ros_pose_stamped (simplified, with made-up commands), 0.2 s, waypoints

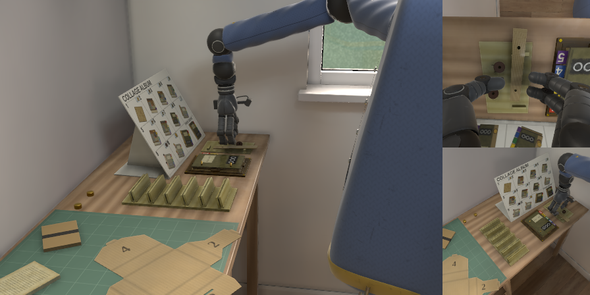R 818 -613 34, -7 -3 -100, -32 95 0, 40, tips 0 -32 159, 15 31 160, -15 31 160. Base. Camera -86 861 654, 51 -79 -35, -85 -53 -2
pose: {position: {x: 0.8181, y: -0.6132, z: 0.0343}, orientation: {x: 0.162, y: -0.986, z: 0.008, w: 0.038}}
gripper: {position: 0.0401}
thumb: {thumb_x: 0.0000, thumb_y: -0.0319, thumb_z: 0.1587}
index: {index_x: 0.0152, index_y: 0.0307, index_z: 0.1596}
middle: {middle_x: -0.0152, middle_y: 0.0308, middle_z: 0.1604}
base: {forward: 0.0000, left: 0.0000, turn_left: 0.000}

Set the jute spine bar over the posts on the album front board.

pose: {position: {x: 0.8178, y: -0.6138, z: 0.0288}, orientation: {x: 0.161, y: -0.986, z: 0.008, w: 0.038}}
gripper: {position: 0.0403}
thumb: {thumb_x: 0.0000, thumb_y: -0.0316, thumb_z: 0.1586}
index: {index_x: 0.0152, index_y: 0.0310, index_z: 0.1597}
middle: {middle_x: -0.0152, middle_y: 0.0312, middle_z: 0.1599}
